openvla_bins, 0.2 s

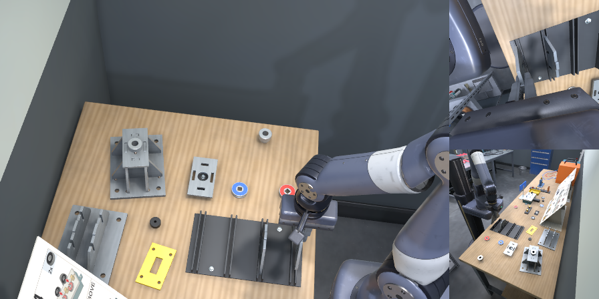R 162 183 1322, -5 58 81, -99 -13 3, 6. Base. Camera 2092, 6 -58 -81

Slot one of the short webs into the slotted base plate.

125 113 108 127 126 127 0 128 128 128
